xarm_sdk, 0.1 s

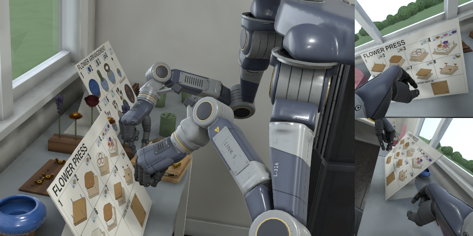R 401 -169 126, -13 25 -96, 68 73 10, 11, tips 15 28 124, 15 66 126, 6 43 74, -10 40 66, -21 39 59. L 360 113 176, 4 -25 -97, -98 -17 0, 0, tips 14 -38 125, 16 -55 126, 6 -43 74, -10 -40 66, -22 -39 60. Base. Camera 355 1092 730, -4 -93 -37, -100 1 9
right.set_servo_cartesian([401.0, -169.2, 126.1, 174.3, -15.1, 138.4])
right.set_gripper_position(100)
right.move_thumb(15.1, 28.2, 124.2)
right.move_index(15.3, 65.8, 125.8)
right.move_middle(6.4, 43.3, 73.9)
right.move_ring(-10.2, 40.1, 65.8)
right.move_little(-21.2, 39.1, 59.3)
left.set_servo_cartesian([359.6, 113.1, 176.0, 179.9, -14.9, -79.9])
left.set_gripper_position(0)
left.move_thumb(14.5, -38.0, 124.8)
left.move_index(16.1, -55.3, 125.7)
left.move_middle(6.1, -43.2, 74.0)
left.move_ring(-10.0, -40.1, 65.9)
left.move_little(-21.7, -39.2, 59.7)
base.move(0.0, 0.0, 0.0)

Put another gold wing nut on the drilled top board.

right.set_servo_cartesian([434.8, -160.2, 122.3, 173.3, -17.0, 129.7])
right.set_gripper_position(96)
right.move_thumb(15.0, 27.5, 124.2)
right.move_index(14.4, 65.5, 125.7)
right.move_middle(6.3, 43.0, 73.7)
right.move_ring(-10.3, 40.0, 65.8)
right.move_little(-21.6, 39.0, 59.4)
left.set_servo_cartesian([359.6, 113.1, 176.0, 179.9, -14.9, -80.0])
left.move_thumb(14.6, -37.7, 124.7)
left.move_index(15.4, -55.4, 125.7)
left.move_little(-21.4, -39.2, 59.8)
base.move(0.0, -0.1, 0.0)
